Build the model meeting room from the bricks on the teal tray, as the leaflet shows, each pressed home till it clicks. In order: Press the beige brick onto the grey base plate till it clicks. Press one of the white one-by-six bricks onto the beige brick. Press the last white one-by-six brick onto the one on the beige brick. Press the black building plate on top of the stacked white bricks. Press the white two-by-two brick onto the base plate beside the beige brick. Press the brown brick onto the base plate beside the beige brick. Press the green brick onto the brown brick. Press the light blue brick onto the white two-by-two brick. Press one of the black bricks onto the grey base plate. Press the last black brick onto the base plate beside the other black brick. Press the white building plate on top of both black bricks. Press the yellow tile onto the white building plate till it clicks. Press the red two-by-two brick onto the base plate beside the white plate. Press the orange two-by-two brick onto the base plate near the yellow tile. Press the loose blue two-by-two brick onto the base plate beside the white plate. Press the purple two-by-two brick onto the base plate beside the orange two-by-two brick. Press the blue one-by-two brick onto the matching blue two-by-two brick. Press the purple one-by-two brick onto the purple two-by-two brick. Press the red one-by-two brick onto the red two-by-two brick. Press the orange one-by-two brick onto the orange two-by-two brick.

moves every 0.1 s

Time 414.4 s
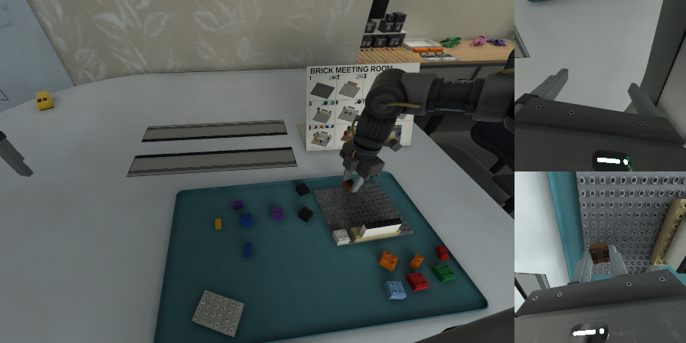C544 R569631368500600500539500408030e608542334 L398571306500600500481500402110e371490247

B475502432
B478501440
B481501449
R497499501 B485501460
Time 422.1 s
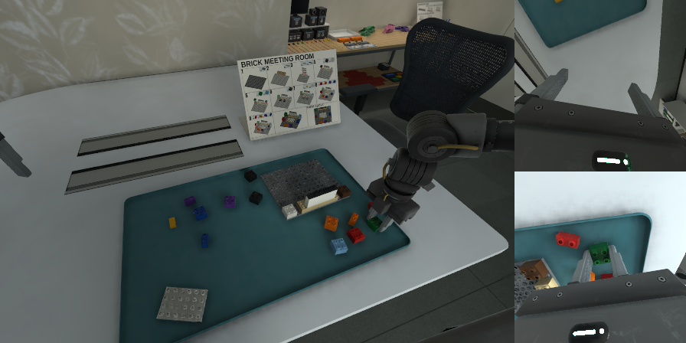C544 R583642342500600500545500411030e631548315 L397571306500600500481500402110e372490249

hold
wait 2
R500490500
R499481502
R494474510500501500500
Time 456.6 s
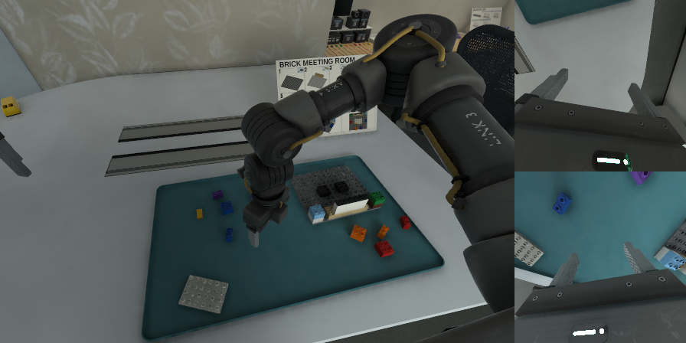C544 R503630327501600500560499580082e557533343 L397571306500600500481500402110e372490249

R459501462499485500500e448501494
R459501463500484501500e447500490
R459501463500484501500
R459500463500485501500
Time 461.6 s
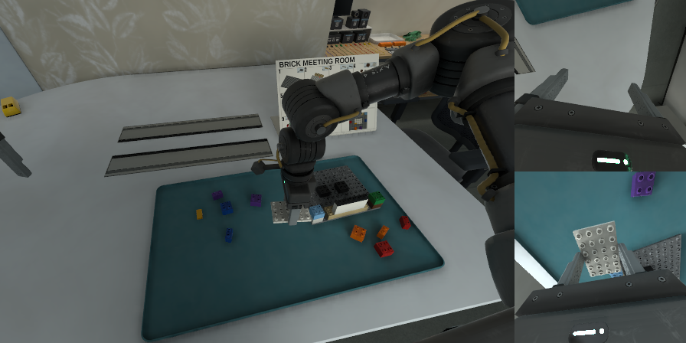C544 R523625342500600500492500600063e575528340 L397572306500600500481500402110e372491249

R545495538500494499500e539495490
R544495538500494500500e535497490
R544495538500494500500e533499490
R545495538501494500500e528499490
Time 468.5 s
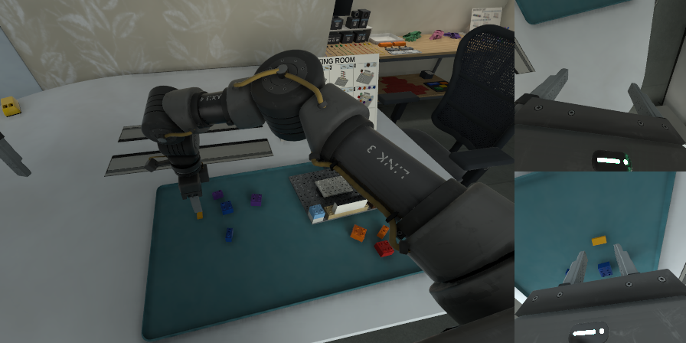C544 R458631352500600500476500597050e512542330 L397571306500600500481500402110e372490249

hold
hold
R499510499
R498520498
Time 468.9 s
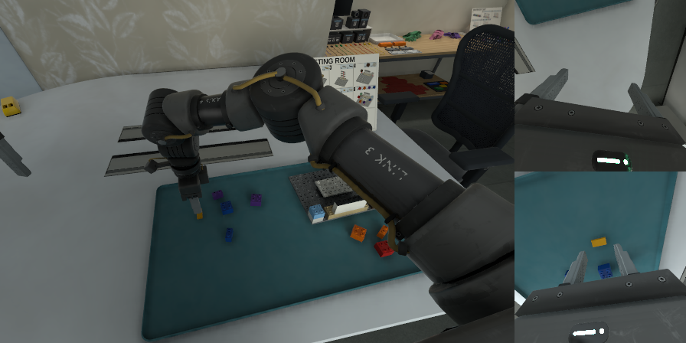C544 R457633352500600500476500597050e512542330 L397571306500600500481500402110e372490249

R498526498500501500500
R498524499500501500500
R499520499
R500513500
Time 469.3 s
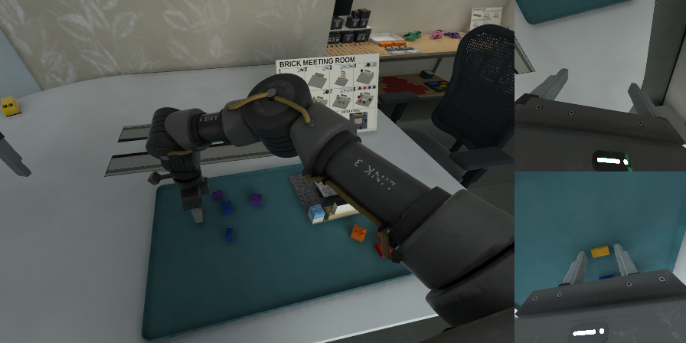C544 R457642351500600500477500597050e510549330 L397571306500600500481500402110e372490249

hold
hold
R500500499
R500500500500500500460
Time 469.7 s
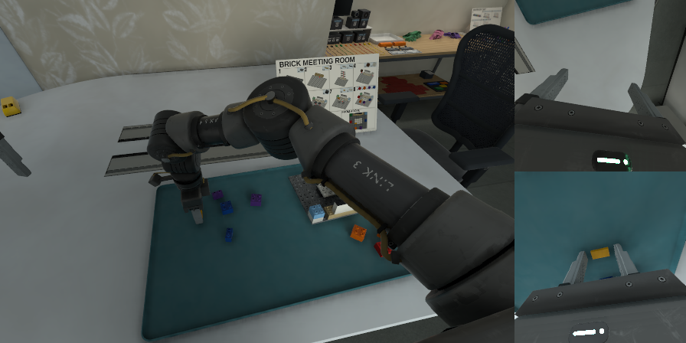C544 R457643351500600500477500597050e510550330 L397571306500600500481500402110e372490249

R500500500500500500460
R500500500500500500460
R500500500500500500460
R501500500500500500469
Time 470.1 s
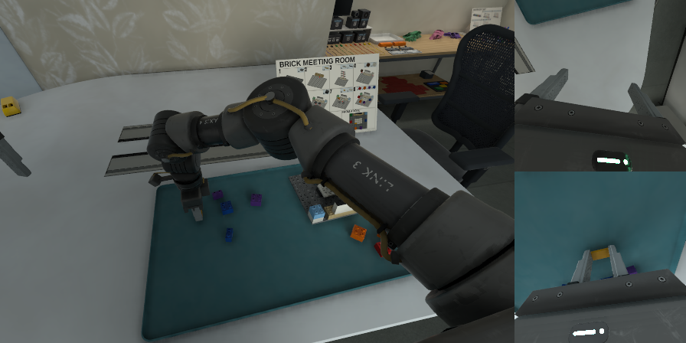C544 R457643351500600500477500597031e510550330 L397571306500600500481500402110e372490249

hold
hold
hold
R500489500500501500500
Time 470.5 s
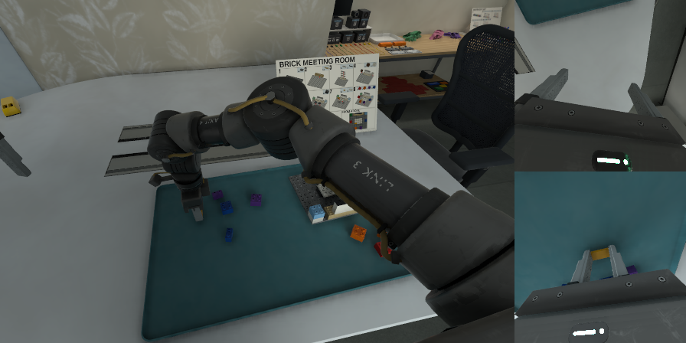C544 R457643351500600500477500597031e510550330 L397571306500600500481500402110e372490249

R503479501500503500500
R515474504500509500500
R530478507500514500500
R542484511500517500500
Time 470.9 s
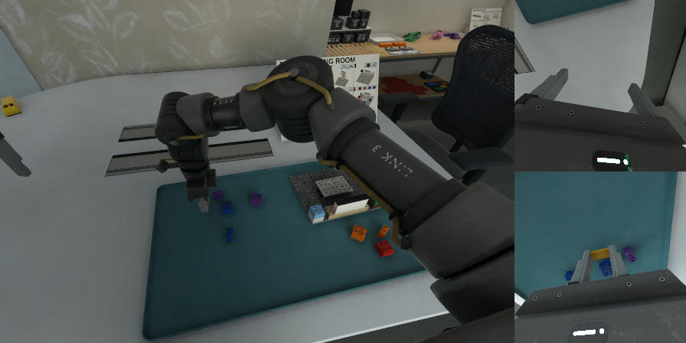C544 R465634353500600500490500600031e517544334 L397571306500600500481500402110e372490249

R549490513499519500500
R552494515499520500500e549492518
R552496515500520500500e549487514
R551496513500520500500e548489511
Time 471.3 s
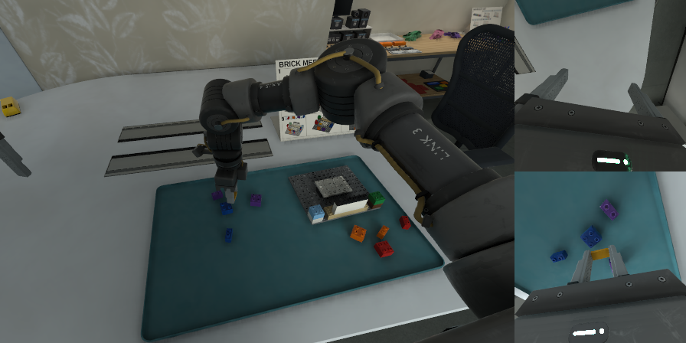C544 R484632359500600500517500598031e536540340 L397571306500600500481500402110e372490249

R551496512500520500500e548494509
R552496513500520500500e547498507
R552496514499520499500e546497504
R552497514499520500500
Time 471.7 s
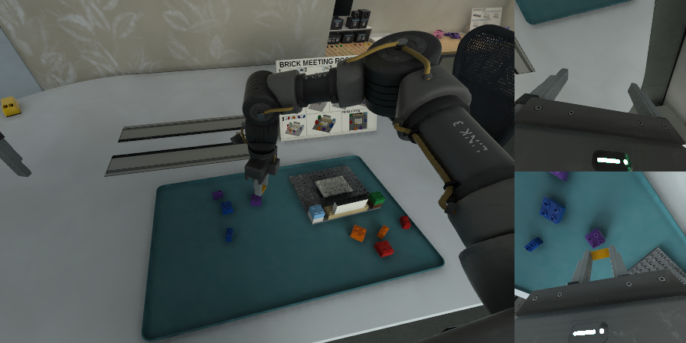C544 R505630364500600500544500590031e556538344 L397571306500600500481500402110e372490249

R551496514500520500500
R551496514500520500500e542493497
R551496514500520499500e538490495
R551496514500520499500e536493494
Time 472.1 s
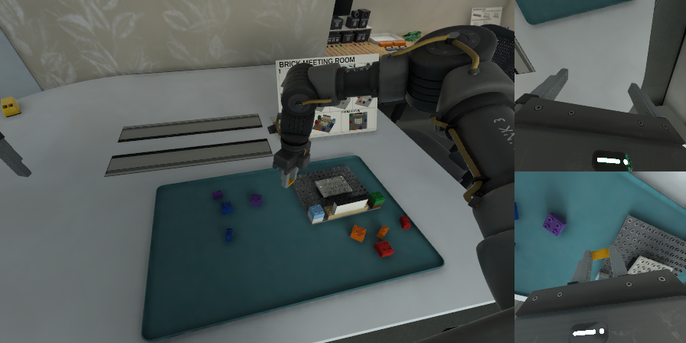C544 R526629370500600500567500574031e573537343 L397572306500600500481500402110e372491249

R551496513500520500500e537498493
R551496514500520500500
R551496514500520500500
R551497514500519499500
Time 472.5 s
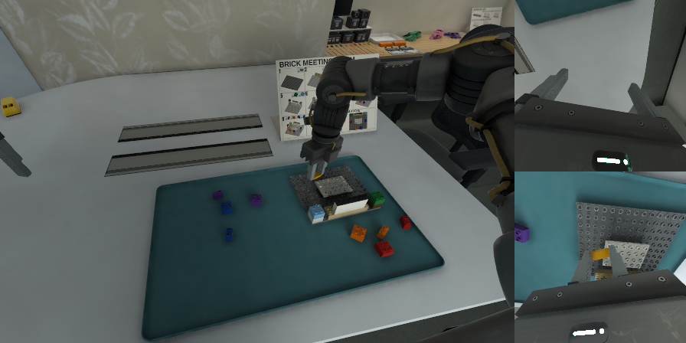C544 R546627375500600500585500552031e588536339 L397571306500600500481500402110e372491249

R550498513500519499500
R547504512500519500500
R540510511501517500500
R526517507501512499500
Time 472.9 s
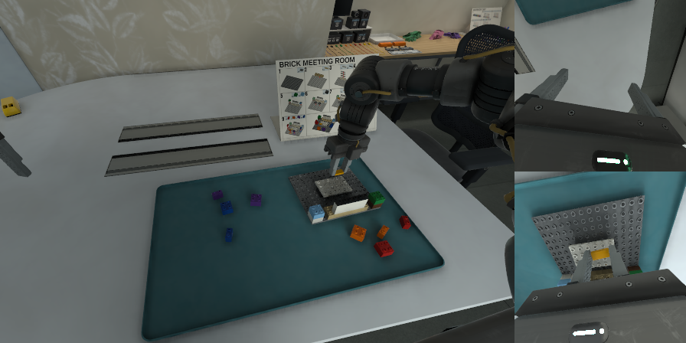C544 R564629380500600500595500530031e599539336 L397571306500600500481500402110e372491249

R512519503500507499500
R503515501
R500510500500501500500
R499504500
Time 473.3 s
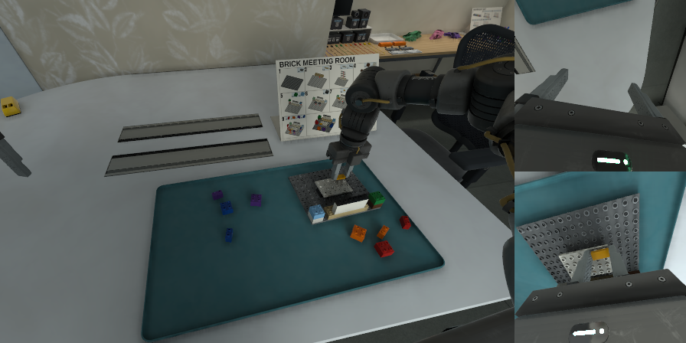C544 R566635381501600500597499526031e600542336 L397571306500600500481500402110e372490249

hold
hold
hold
hold
hold
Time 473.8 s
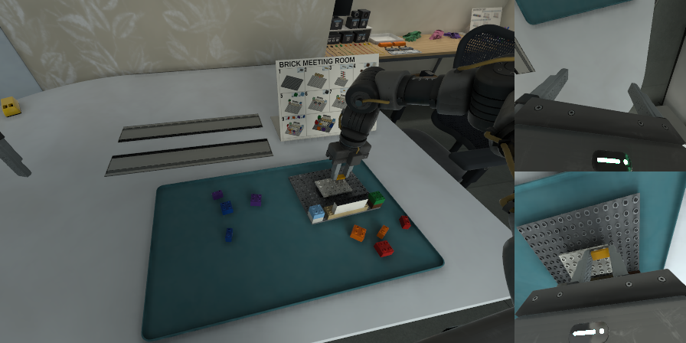C544 R565635381500600500597500526031e600543336 L397571306500600500481500402110e372491249

R500499501
R500497502
R499498502
R499500501
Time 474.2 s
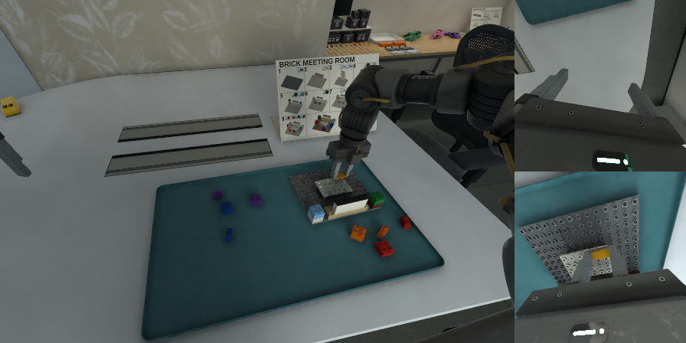C544 R565634381500600500597500526031e599542336 L397571306500600500481500402110e372490249

R500503500
R500504500
R500504499
R500503500
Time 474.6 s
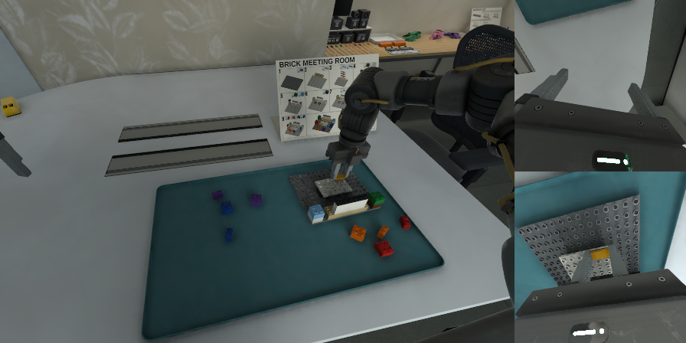C544 R565635381500600500597500526031e599543337 L397571306500600500481500402110e372491249

hold
hold
R500501500
R500500500500500500511
hold
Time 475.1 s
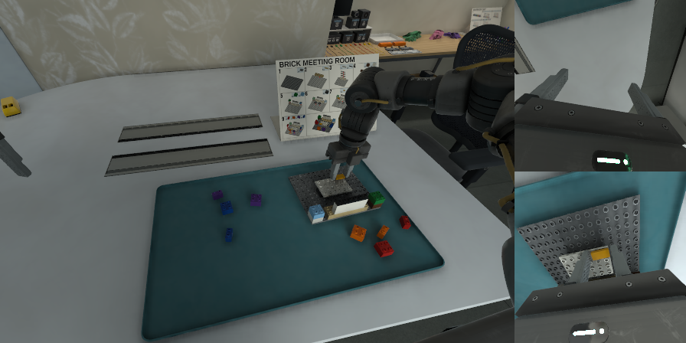C544 R565635381500600500597500526042e599543336 L397571306500600500481500402110e372491249

hold
hold
R500499499
R501496496
R502493493
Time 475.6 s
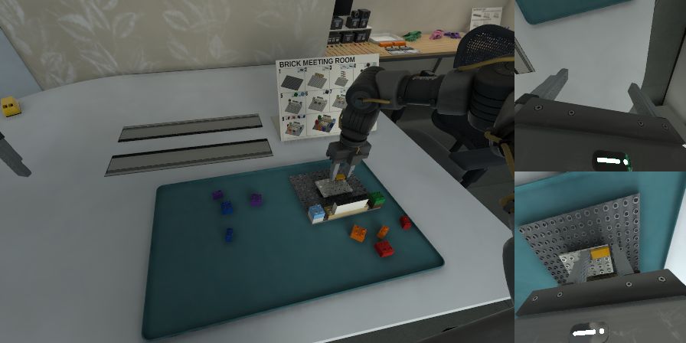C544 R565634380500600500597500526042e600543336 L397571306500600500481500402110e372490249

R502493494
R501495497
hold
hold
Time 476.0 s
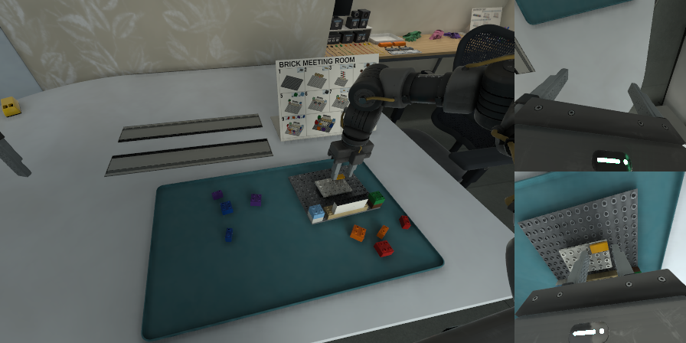C544 R566633379500600500597500526042e601541335 L397571306500600500481500402110e372490249

R500500500500500500472
hold
hold
hold
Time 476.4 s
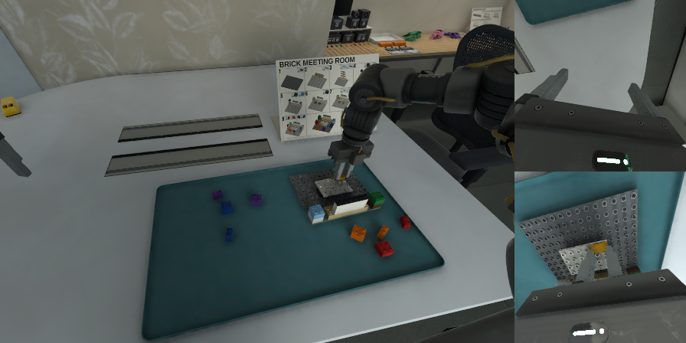C544 R566633379500600500597500526014e602541335 L397571306500600500481500402110e372490249

hold
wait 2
R500502500
R500504500
R500505500
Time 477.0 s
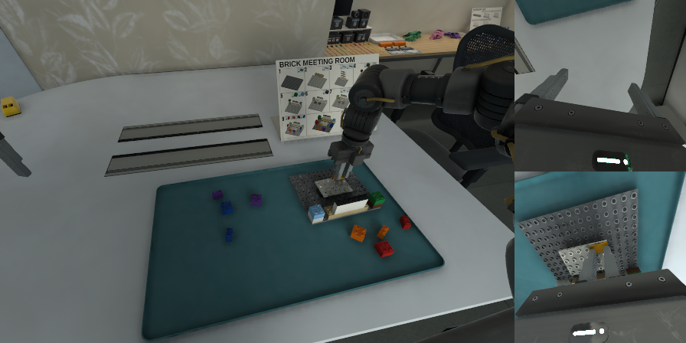C544 R566633379500600500597500526014e602542335 L397571306500600500481500402110e372491249

R500505500
R500505500
R500506500
R500504500501500502500e504500498
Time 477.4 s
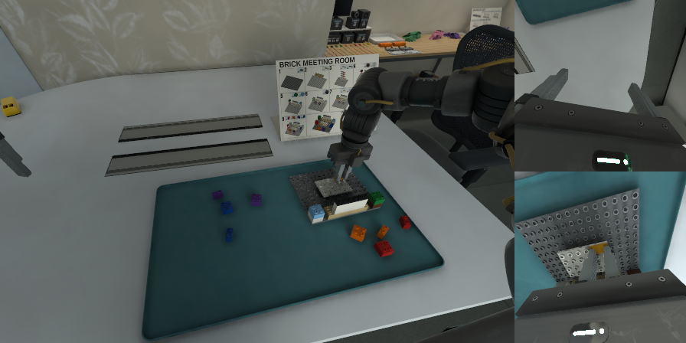C544 R566635380500600500597500526014e602543336 L397571306500600500481500402110e372491249

R500504500502500504500e510499495
R500503500502500504500e510500495
R500503500500500501500
R500503500497500496500
